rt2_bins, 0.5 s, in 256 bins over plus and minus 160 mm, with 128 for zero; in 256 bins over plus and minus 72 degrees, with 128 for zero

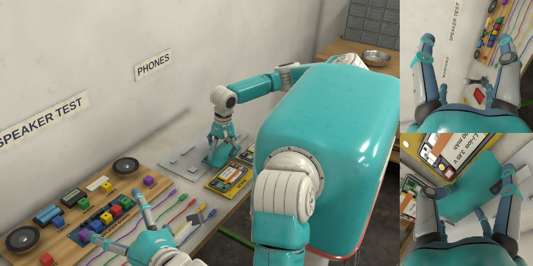R 395 -187 48, 2 -1 -100, 99 -10 2, 57, tips 0 -36 123, 78 0 121, 0 35 122, -83 0 119. L 231 468 349, 87 -38 -30, -48 -80 -38, 126, tips 0 73 123, 73 0 123, 0 -73 123, -73 0 123. Base. Camera -139 823 902, 43 -70 -56, -86 -52 -2

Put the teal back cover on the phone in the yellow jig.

0 83 178 120 128 128 128 170 128 128 128 128 128 128 128 128 128 128 128 128 128 128 128 128 128 128 0 128 128 128 128 128 128 128 128 128 128 128 128 128 128 128
